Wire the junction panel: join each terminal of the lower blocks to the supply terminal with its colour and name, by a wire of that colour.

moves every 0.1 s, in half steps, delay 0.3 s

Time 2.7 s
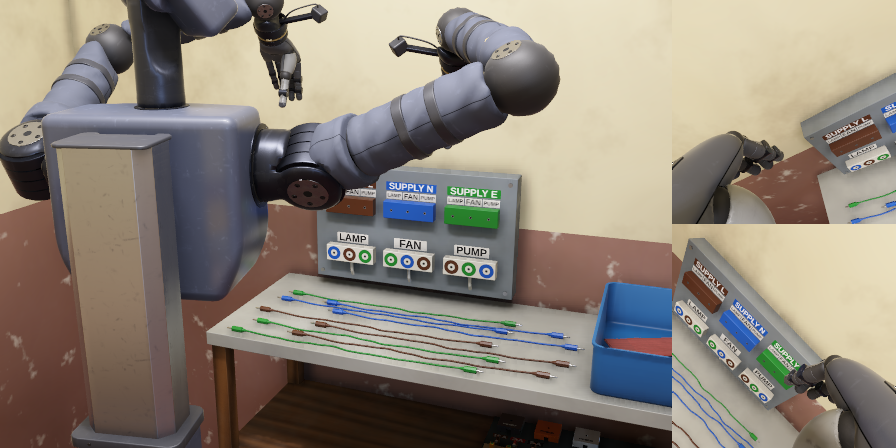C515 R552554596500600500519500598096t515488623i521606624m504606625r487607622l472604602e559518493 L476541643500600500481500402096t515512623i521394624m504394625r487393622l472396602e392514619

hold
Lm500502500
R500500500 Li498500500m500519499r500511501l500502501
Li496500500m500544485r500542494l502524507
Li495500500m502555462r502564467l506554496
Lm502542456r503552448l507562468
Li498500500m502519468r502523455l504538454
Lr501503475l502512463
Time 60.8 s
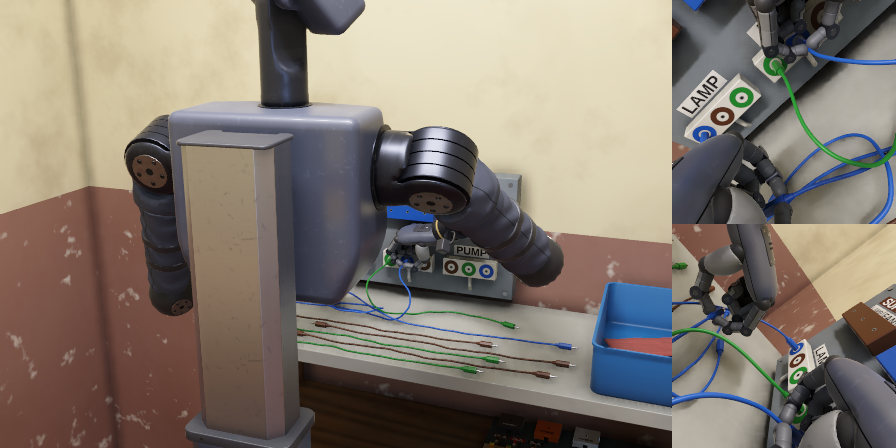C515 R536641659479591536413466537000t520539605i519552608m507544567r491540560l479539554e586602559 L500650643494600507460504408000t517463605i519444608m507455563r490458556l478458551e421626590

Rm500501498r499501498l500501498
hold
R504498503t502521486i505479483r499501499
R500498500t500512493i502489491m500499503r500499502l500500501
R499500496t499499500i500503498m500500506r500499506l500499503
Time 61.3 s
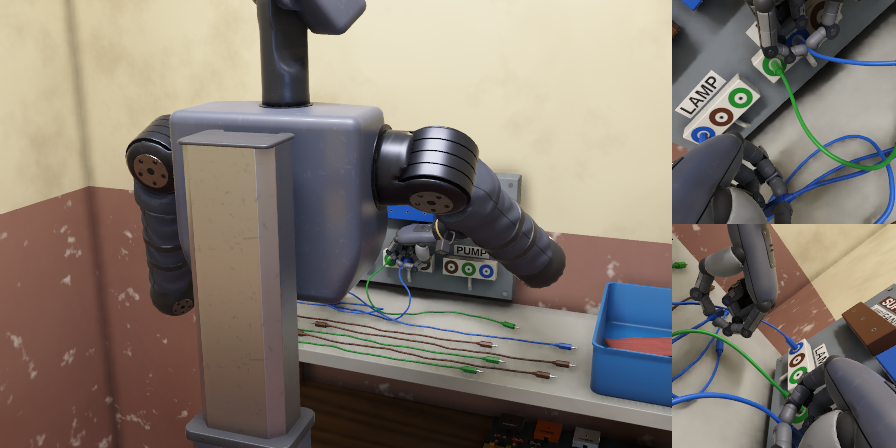C515 R536641659479591536414466537000t519539605i519552608m507544564r490541557l479541552e586603559 L500650643494600506460503408000t517463605i519444608m507455563r490458556l478458551e421626590

R499500496t498492501i498511500m500498508r500499505l501498507
R501492494500502500500t498490502i498511500m500499508l500499504 L502496500500502500500
R504474485500504500500t499491502i498509501m499500506r500500502 L510488499502508498500
R511466474496512501500t500497500i500503500m500500502r500500502l500500502 L522478499502516498500
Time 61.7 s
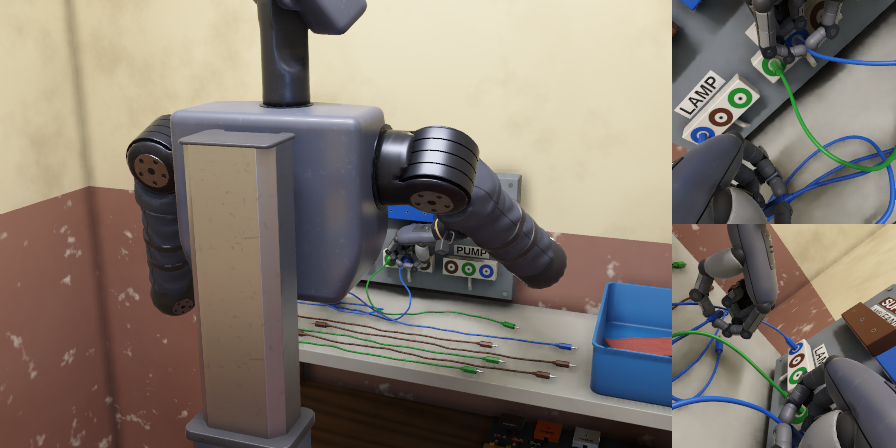C515 R536641658480591537414466537000t519539605i519554608m507544566r490541559l478541552e586603558 L500650643494600506460503408000t517463605i519444608m507455563r490458556l478458551e421626590

R515468460494524501500m500501501 L534466500503526496500
R517476447492532501500i500499500r500500502 L542458499505532493500
R515486442490534501500r500500502l501500501 L544456496505532491500
R513490442490536501500r500500502 L546458496503534492500
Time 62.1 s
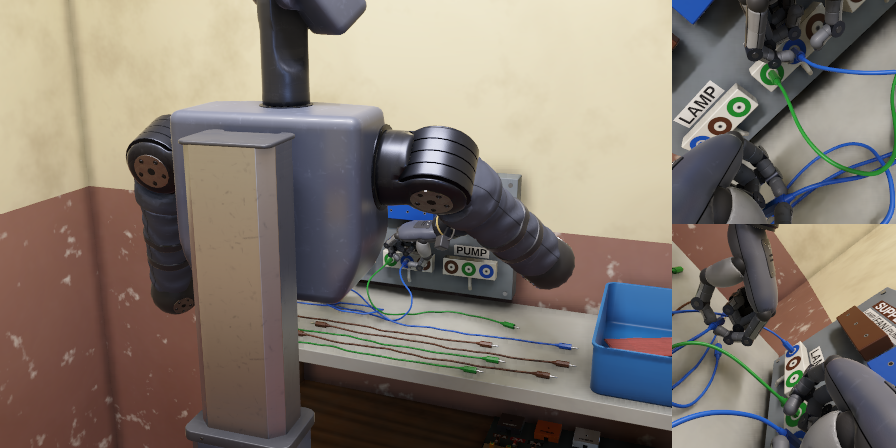C515 R536638656481591536415466540010t517529607i517564608m506543574r490540562l478540557e590602555 L502649643495600507456504410000t517463605i519444608m507455563r490458556l478458551e421626591

R517492443490536501500 L548462496503534494500
R523494445490536501500l500500501 L548468496505534493500
R528496448490536501500 L551476491505534491500
R532498448490536501500 L553484487505532491500
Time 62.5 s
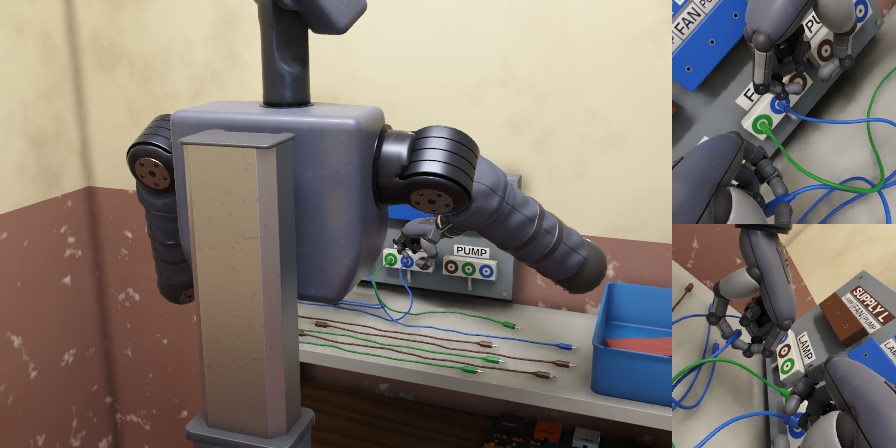C515 R541633643490593534429469563009t518530606i518564608m507544574r490540565l479539559e599600542 L512639643503599511435510425000t517463605i519444608m507455563r490458556l478458551e423623597

R534500447490536501500 L555492485505532491500
R534500449490536501500 L556496483503534492500
R534500451490536501500 L558502480503534494500
R534502453490536501500 L560506478505534493500
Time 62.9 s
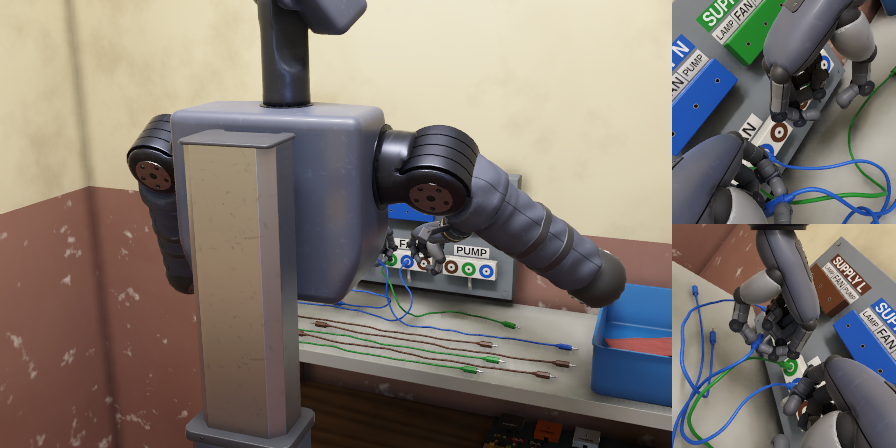C515 R547632631497596530449473582009t518530606i518564608m507544574r490540566l479539560e602601530 L524634641511599513419516444000t517463605i519444608m507455563r490458556l478458551e427620602

R532502454490536501500 L560508478505534491500
R532500454490534501500 L562506478505532491500
R533500456490534501500 L560506478505532491500
R535504457490536499500 L562506478503534492500
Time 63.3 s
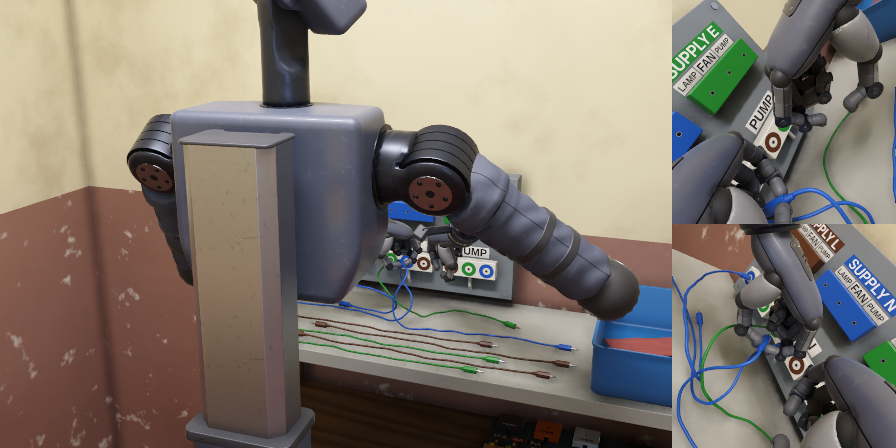C515 R553632622503597524470478593009t518530606i518564608m507544574r490540566l479539560e603601520 L535634638518598512409521464000t517463605i519444608m507455563r490458556l478458551e432617605

R533508457490536499500 L562506478503534492500
R533514461490536501500 L564506478505534491500
R532532464490536501500 L564508480505534493500
R532552470490534499500 L567512487505532493500
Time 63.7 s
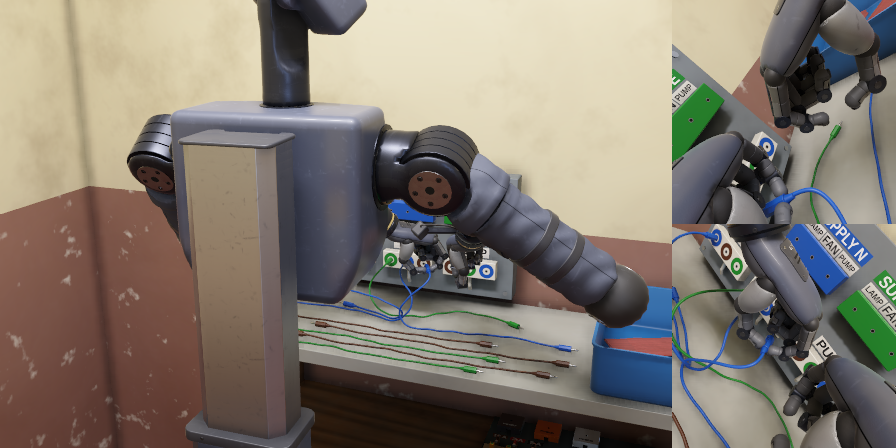C515 R562632610507599514499486599009t518530606i518564608m507544574r490540566l479539560e603601513 L550635632527596510404528492000t517463605i519444608m507455563r490458556l478458551e439614608

R529572476490532499500 L573520503503528494500
R524578483492528501500 L570526515503524494500e579460504
R517566490494520501500 L555524519503518496500e565458506
R511544495496512499500 L532518516502510498500e545468504
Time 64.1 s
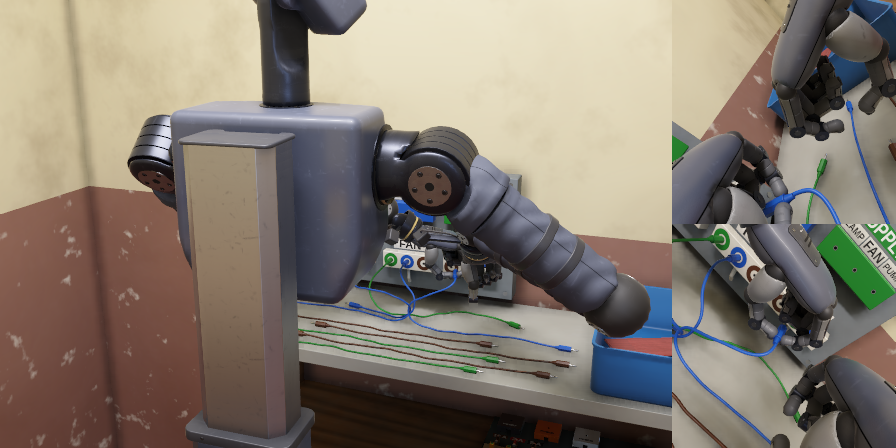C515 R569639602509599505525493596009t518530606i518564608m507544574r490540566l479539560e602603508 L565637628534594505407533516000t517463605i519444608m507455563r490458556l478458551e451609611

L513508508
R498504500
R498500500
hold
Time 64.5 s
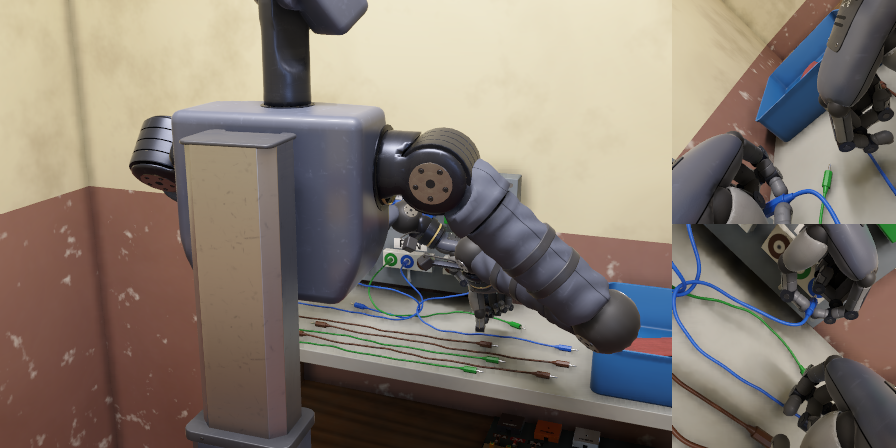C515 R573652599509600499540497592009t518530606i518564608m507544574r490540566l479539560e597608505 L577642631537593502411535529000t517463605i519444608m507455563r490458556l478458551e465601611

hold
hold
R500514500 L504500512e507488505
R502530502502498502500 L509500525502500500500e517476508
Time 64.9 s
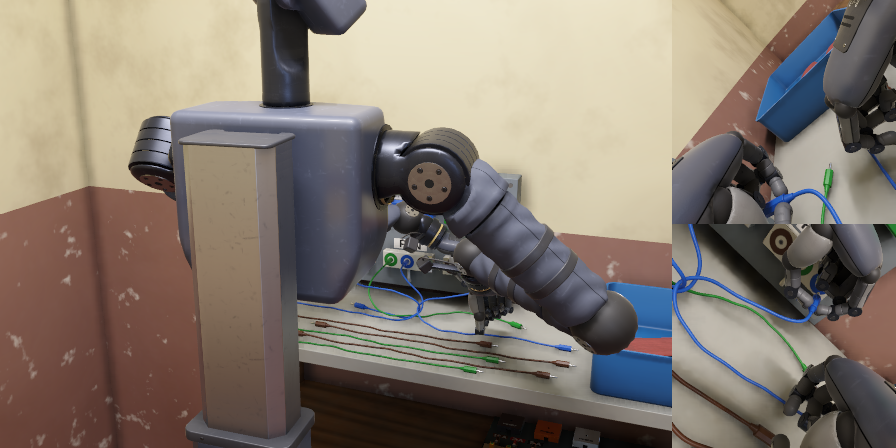C515 R573653599509600499541497591009t518530606i518564608m507544574r490540566l479539560e597608505 L577642631538593501411535530000t517463605i519444608m507455563r490458556l478458551e466601611

R502540502 L512502533e527468507
R502540500500498500500 L514500530502498500500e527470505
R500532500 L509500525e521476503
R500522500 L506500515502498498500e514484502
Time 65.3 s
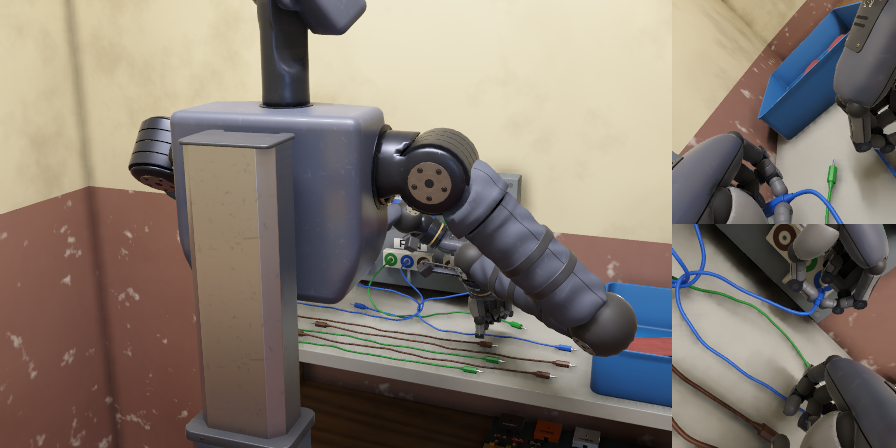C515 R573657599509600499540497591009t518530606i518564608m507544574r490540566l479539560e596609505 L578642634538593502411535530000t517463605i519444608m507455563r490458556l478458551e468598612

R500512500 L501498510504498498500e502492504
L499498506504498499500e495496507
L499494510506498497500e489496511
Rt500501500 L498488514508496497500e486496516
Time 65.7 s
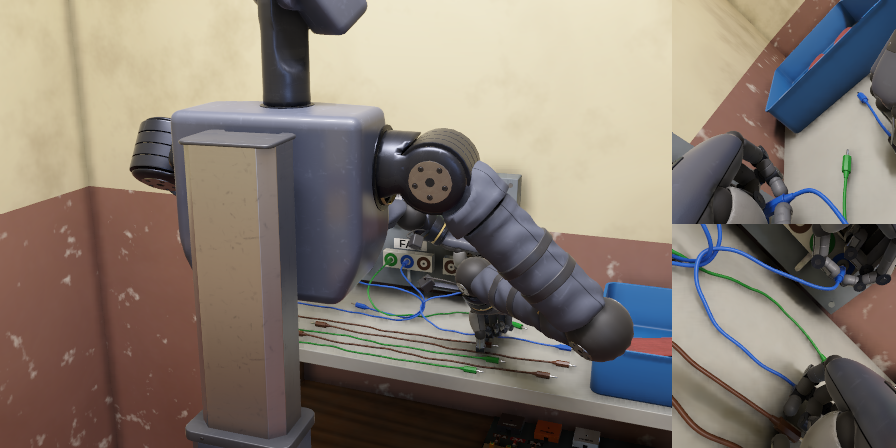C515 R574663599509600499540497592009t518530606i518564608m507544574r490540566l479539560e595610504 L581642639538592503411536529000t517463605i519444608m507455563r490458556l478458551e472593613

L498488516508496497500e490492515
L498492518506498497500
Rt500501501
hold
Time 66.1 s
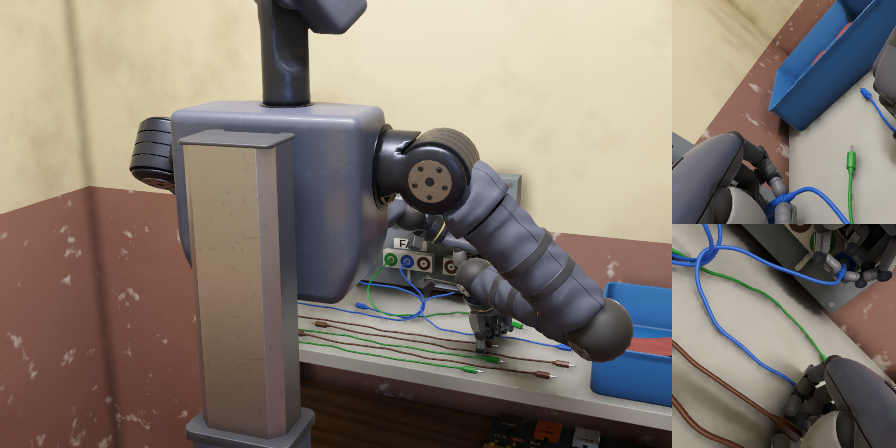C515 R574664599509600500540497592009t518530606i518564608m507544574r490540566l479539560e595610504 L581642640539592507412536530000t517463605i519444608m507455563r490458556l478458551e470592615

hold
Rt500505500i501495500 L499498504t501488493i502513492
L498500498t501500500i500501500e489496507
Rt500504500 L498500496t500502500i499499500
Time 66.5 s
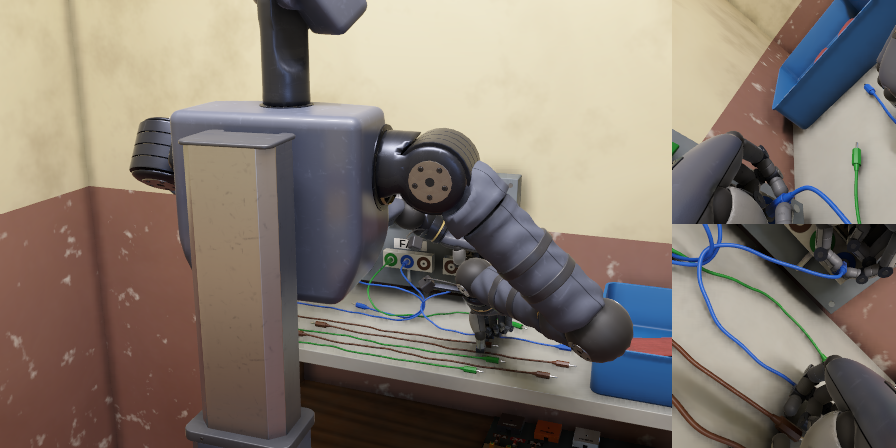C515 R574664599509600500540497592009t518531606i518564608m507544574r490540566l479539560e595610504 L581641641540591510412536530000t518463605i519444609m507455563r490458556l478458551e470592615

Ri500495500 Lt500503500i498498499
L497502492502504500500t500504500i499497499
Rt501502498i500496498l500500499 L496502488504508499500t501504501i500497499e493496507
Rt502512493i503488493m500500497r500500498l500500498 L496500488504510501500t501502500i500497500
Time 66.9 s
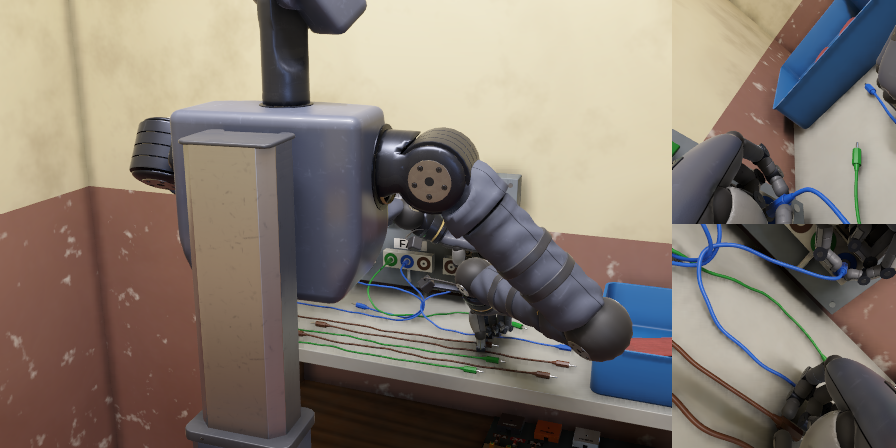C515 R574664600509600500539497592003t517534606i519559607m507544574r490540566l479539560e595610504 L580641641540591510412536530002t517465606i519442610m507455563r490458556l478458551e469591616

Rt503521487i504481487r500500497l501500497 L496498488504508501500t501500500i500497500m500501505r500502503l500501501
Rt504522486i503480486m500500497 L497500490t500499500i500499500m500501506r500501506l501502505
Rt504522487i499482488m500500497r500500497l501501497 L498502496502502500500m500499507r500501505l500501504
Rt505521488i503480487m500500497r500500497 Lm500500506l501502504
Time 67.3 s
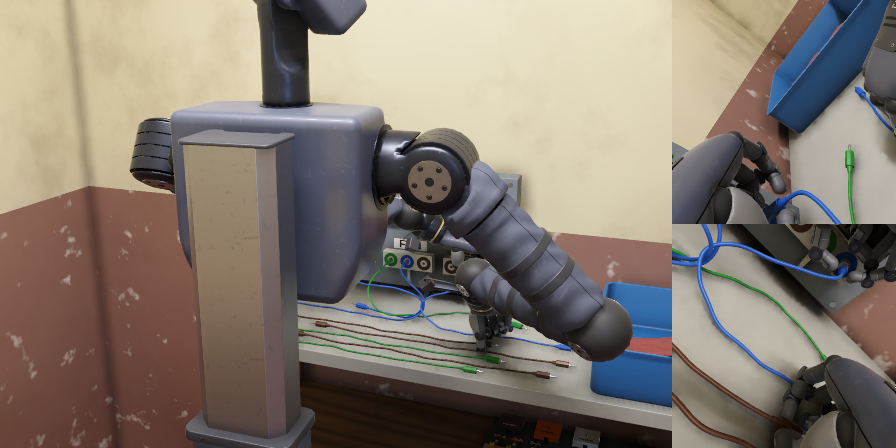C515 R574664600509600500539497592000t517535605i521556606m507544574r490540565l478539559e595610504 L580641639541591511413535535007t518469606i518439608m507455563r490458556l478458551e468590617

Ri504480486m500500497l500500498 Li500500499m500500505r500500502l501502503
Rm500500497r500500497l500500498 Ll501501503
Lm500500502r500500502
Rm500500497r500501497l500501498 Lr500500502
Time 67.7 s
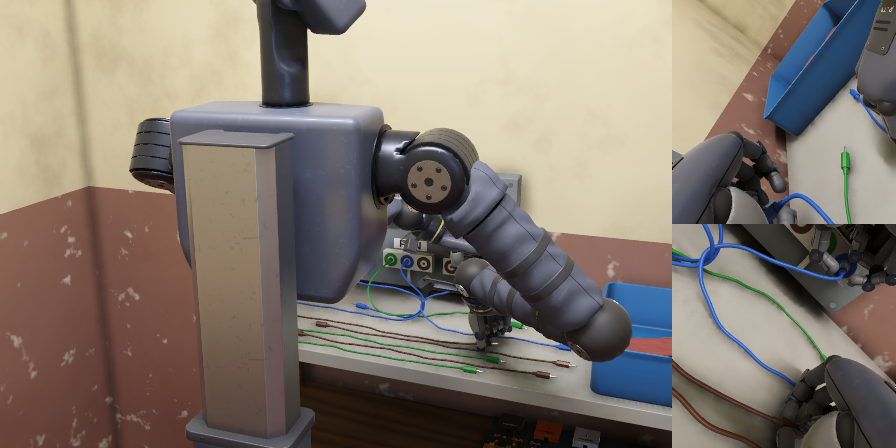C515 R573664600509600500539497592000t516537605i519556607m507544569r490540561l479540555e595610504 L579641638541590511414534537006t518468606i518438608m507456571r490459561l478461556e467591618

Lr500500502l500500501
R502500498m500500497r500501498l500501498 Lt500495500i500505500r500500502l500500502
R502486498 Ll500500501
R502468500 Li500505500
R502450502m500501499r500501499 Li501505500
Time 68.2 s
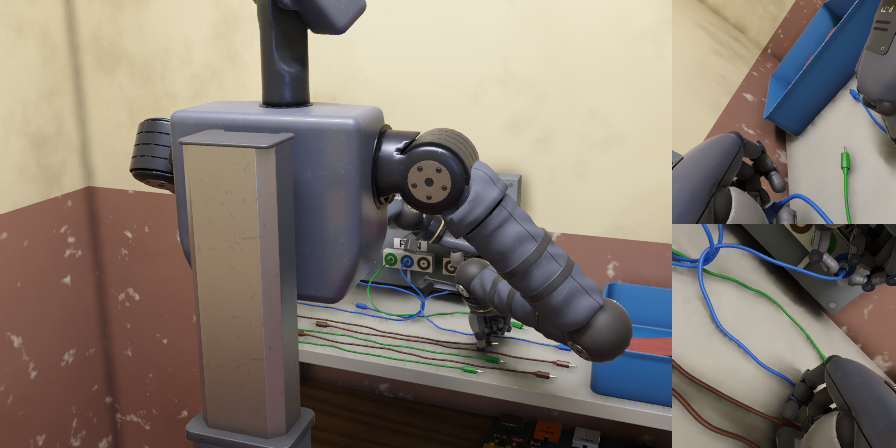C515 R573664600509600500539497592000t516537605i519556607m507544565r490541558l478541553e595610504 L579641638541591511414534537006t518468606i518438608m507456574r490460565l479461559e467591618

R500444500e519480508 Li501505500
R498452500 Lt500499500i501505500e501492504
R500468500 L501500504t500498500i501505500
R500486500 L502498512t500501499i500501499
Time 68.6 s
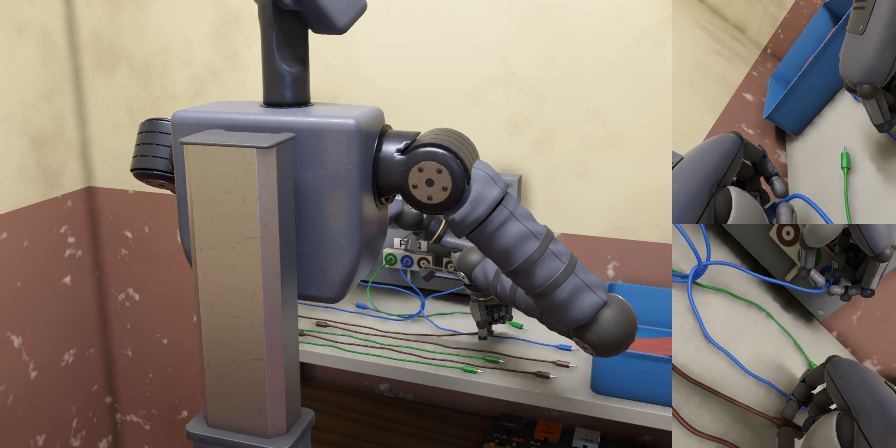C515 R574656599509600500540497592000t516537605i519556607m507544563r490542556l478541551e596608504 L580641638541591511414534537000t518463606i519444608m507456574r490460566l478461559e467591618

R500496500 L502498518t500492496i501508495m500500498r500500499l501499499e510488501
L501498524t501485491i502514490m500500497r500500497l501500497e512484502
L500498528t503478486i505520485l501500497e514486500
L498496533500498500500t502477485i505522483m500500497r500500497l501500497e514488498
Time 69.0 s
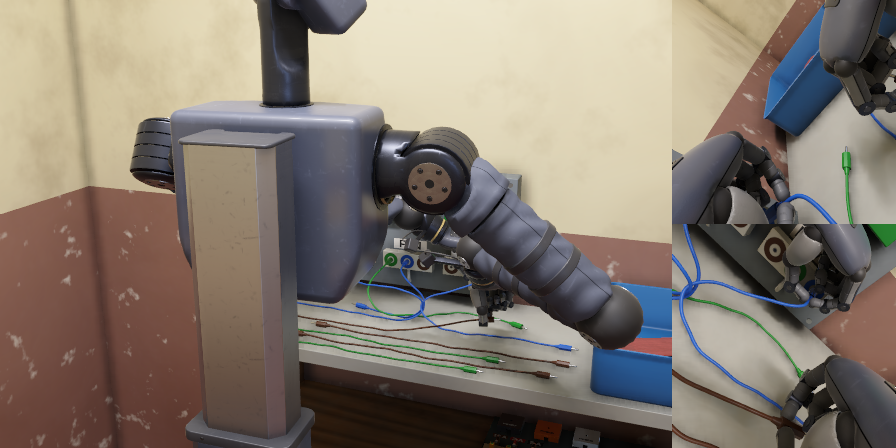C515 R574650599509600499540497592000t516537605i519556607m507545563r490542556l478541551e599606505 L580641638541591511414534537000t518464606i519447608m507456574r490460566l478461559e468589618

L499496536t502478485m500500497r500500497l501500497e514488498
L497496537m500500497
L496496533m500500497r500500497l500500498
L497498521m500500497r500499497l500500498
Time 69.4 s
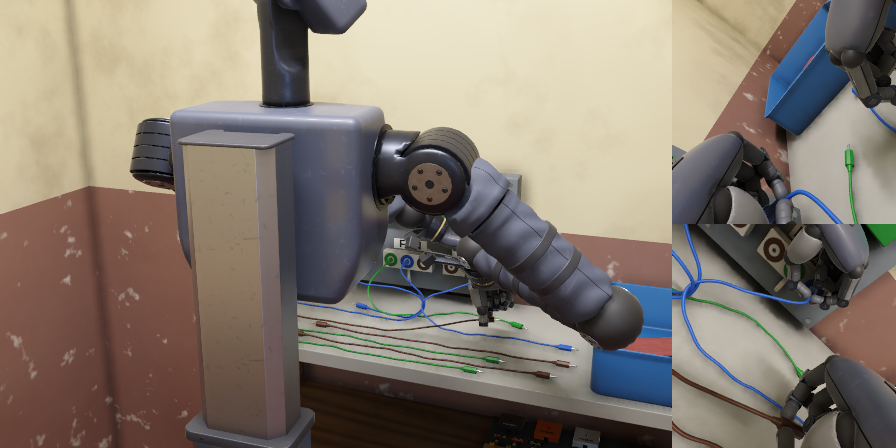C515 R574650599509600500540497592000t516537605i519556607m507545563r490542556l478541551e599606505 L580641640541591510414534538000t519461605i519447608m507456570r490460562l479461556e470587618

L497498510
R499502506 L497498510i505522482m500500497r500499498l500499498
L497498510
R500500500
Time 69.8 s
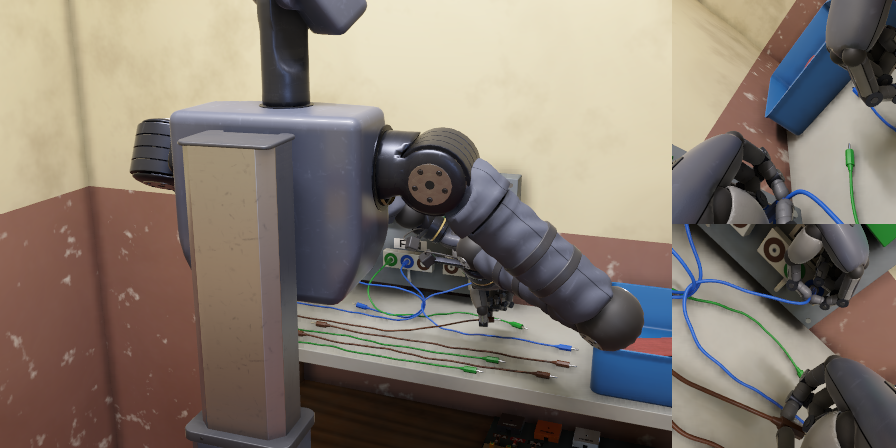C515 R574650599509600500540497592000t516537605i519556607m507545563r490542556l478541551e599606505 L581641640541591510414534538000t519461605i519447608m507456567r490460559l479461554e470587618

Lm500499498r500499499l500499499
hold
hold
Lr499499499l500499500
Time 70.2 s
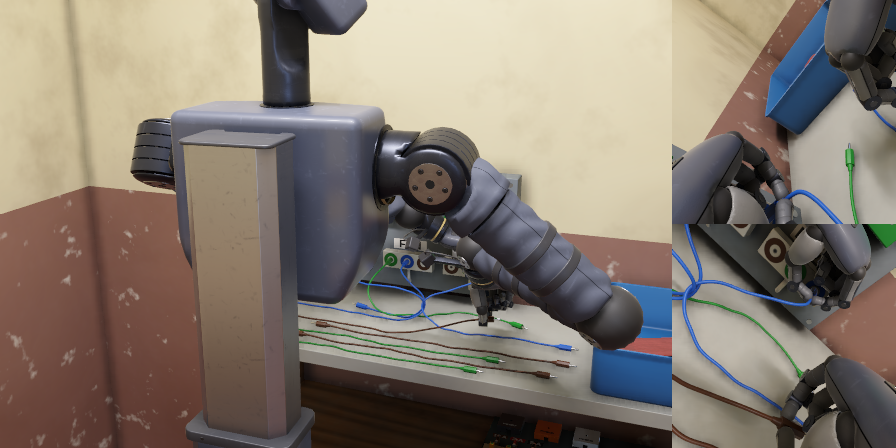C515 R574650599509600500539497592000t516537605i519556607m507545563r490542556l478541551e599606506 L580641640541591511414534538000t519461605i519447608m507456564r490459557l479460552e470587618

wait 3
L496500502t502480486i505520484m500500501
L498500496t500490493i502510492m500501505r500500503l500500501
L498500496t500502500i500496498m499499507r501503505l501502506
L496496497t499509501i498489500m499501509r501502509l501502507
L489480495500498500500t499510502i498489500m500501507l501502506
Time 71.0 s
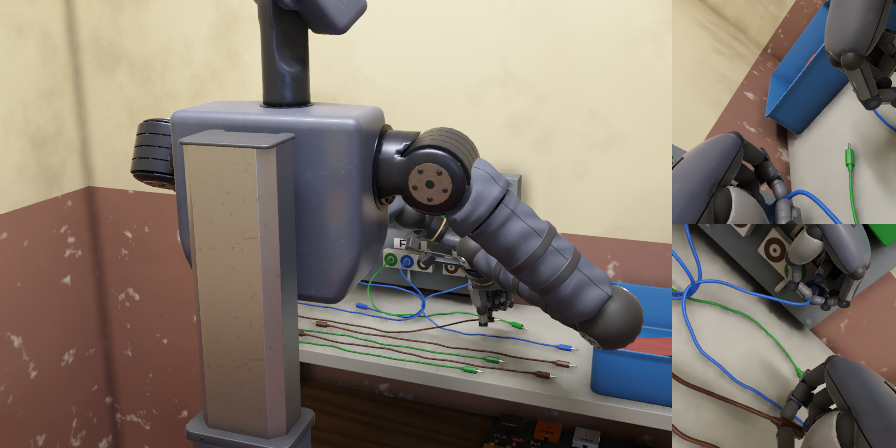C515 R574650599509600500539497592000t516537605i519556607m507545563r490542556l478541551e599606506 L580641639541591511414534537000t518461605i519447608m507455563r489457556l478458551e469587619

L479466493500494500500i498491501r500500504l500501504
L468468486498488502500t500502500i500497500m500500502r500500502
L459474479496484502500i500501500l500500501
L454482474494482503500e459408544
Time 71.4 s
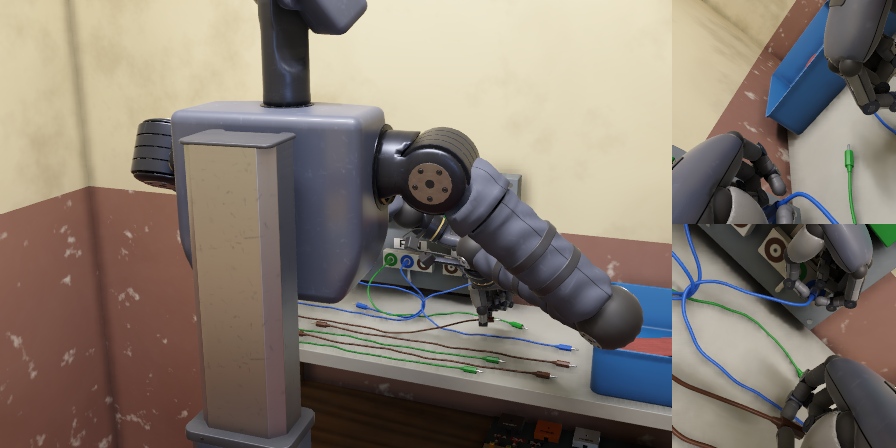C515 R574650600509600499539497592000t516537605i519556607m507545563r490542556l478541551e599606506 L580640639541591511414534537002t518466606i518441607m506456571r490460563l479460557e467586620

R498496500500498500500 L461488479496482502500i500501500e486390532
R497492504502496500500 L467496482494488503500e498414518
R495490507502494500500 L471502479492492503500
R495490509502494500500 L470500488494488503500
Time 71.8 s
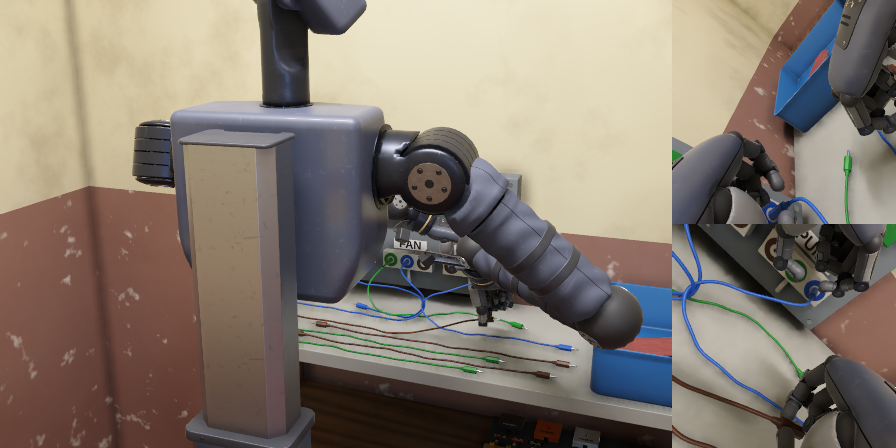C515 R574650599509600499539497592000t516537605i519556607m507545563r490542556l478541551e599606506 L571634635538591514410533526009t517470606i518436608m506456574r490460566l478461560e457572630

R493490509500494500500 L471498496498486502500
R493490507500496502500 L471496498498488502500
R488482514502490502500 L463498493496484502500
R480462531506478501500 L440502491495476505500
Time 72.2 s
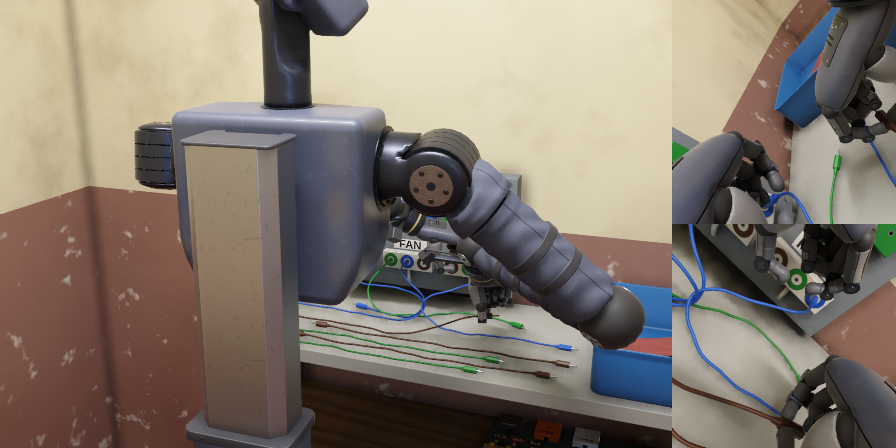C515 R573649600509600501536496593000t516537605i519556607m507545563r490542556l478541551e599606506 L566633631535592514407532519009t517470606i518436608m506456574r490460566l479461560e451568633

R467446544508470501500 L417506498495468505500
R460438551508466501500 L408506504495466505500
R458440550508466503500 L406508504493466505500
R462446549510466503500 L410508503493466507500
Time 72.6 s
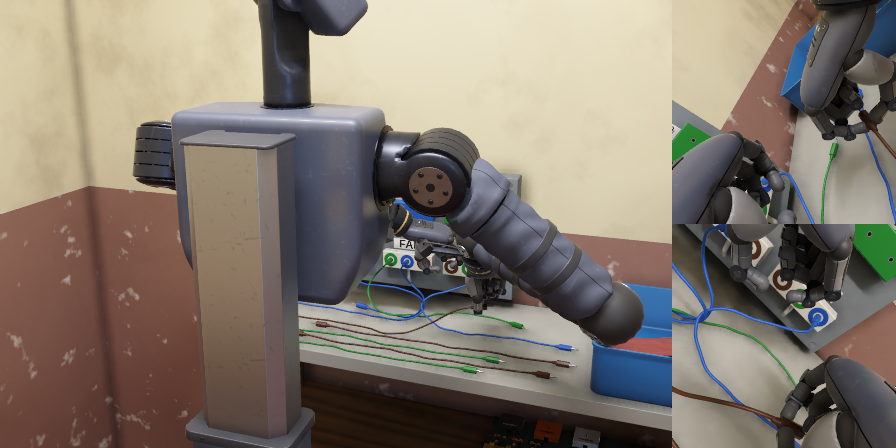C515 R570644605508600504527494596000t516537605i519556607m507545563r490542556l478541551e600605509 L555633630531594516405530504009t517470606i518436608m506456574r490460566l479461560e439579632

R460456547510466503500 L412510503493466507500
R453466546508466503500 L412508503493466507500e435512480
R443476546508466501500 L410510503493466507500e437506480
R437488546510464501500 L410510505493466507500e439504478
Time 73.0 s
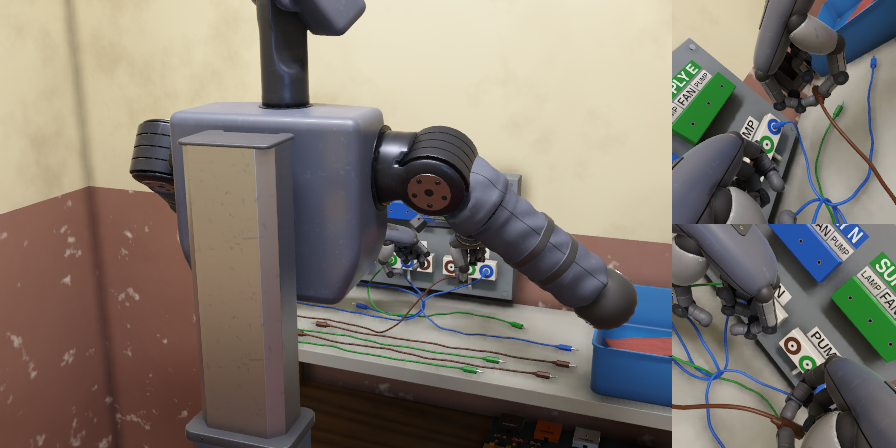C515 R561631616505599512502488599000t516537605i519556607m507545563r490542556l478541551e601604519 L535635632523596519406526478009t517470606i518436608m506456574r490460566l479461560e421589628

R433500545510464503500 L410510503493466507500e440504475
R431508543508466503500 L412508503493466507500e440500475
R429514541508466503500 L410510503493466507500e442496475
R427514542508466503500 L410510505493466507500e442492475
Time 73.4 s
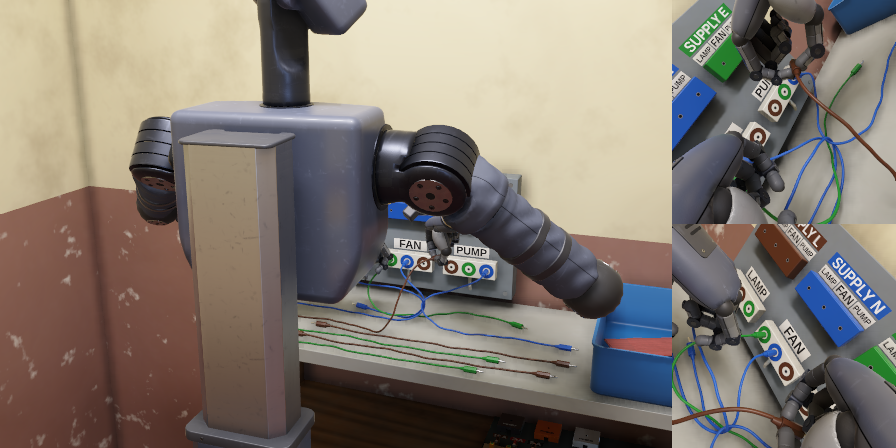C515 R550626626500598519476482595000t516537605i519556607m507545563r490542556l478541551e599604530 L515637633513597518414521453009t517470606i518436608m506456574r490460566l479461560e407591623

R425514542510466503500 L410510505493466507500e444488475
R427514544510466503500 L408512504493466507500e444486473
R427516544508466501500 L407518502493466507500e444486469
R427514542508466501500 L407528500495468505500e445486465
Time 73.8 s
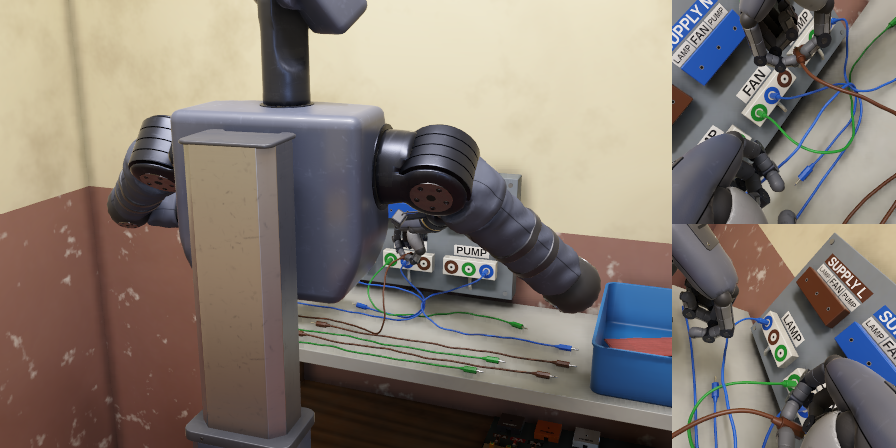C515 R534628636493597524453476585000t516537605i519556607m507545563r490542556l478541551e594606541 L495638634505599515428514432009t517470606i518436608m506456574r490460566l479461560e394590617

R427514544510466503500 L411540495495472505500e447486462
R427518548510466503500 L416550493495478505500e453488462
R434524555508470501500 L430548491497482504500e464490468
R446536563506476501500 L451540492496488502500
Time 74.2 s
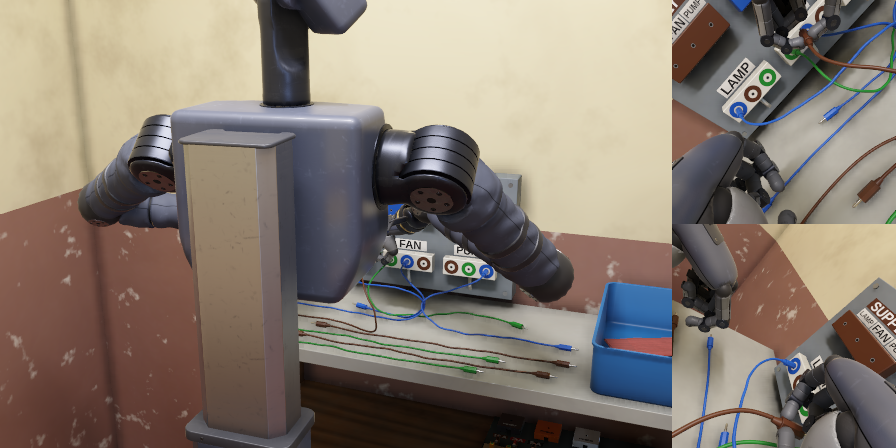C515 R517632646485595527433470568000t516537605i519556607m507545563r490542556l478541551e587606553 L475643634498599510447508415009t517470606i518436608m506456574r490460566l479461560e381587611

R461538561506482501500 L471526496498494502500
R476532549504488501500 L488512498
R488520530502492502500
R495510511 L502500498500500500500
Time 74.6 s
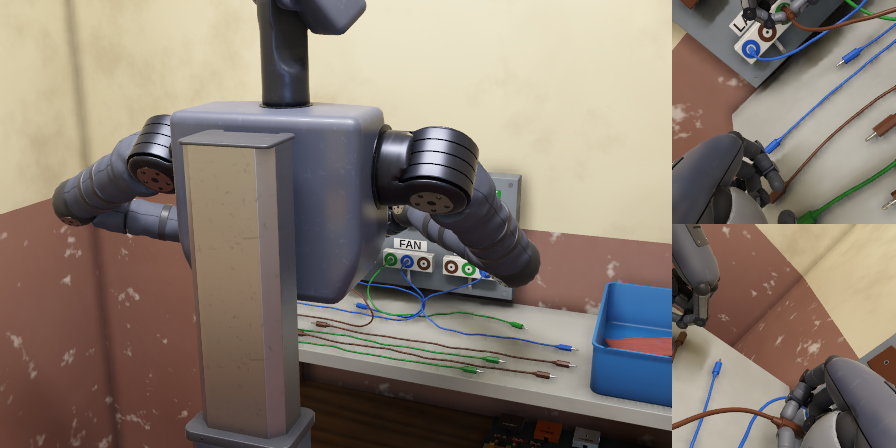C515 R504636656478593529421466552000t516537605i519556607m507545563r490542556l478541551e575605567 L460651632494600507459504409009t517470606i518436608m506456574r490460566l479461560e373585604

R500502502
hold
hold
hold
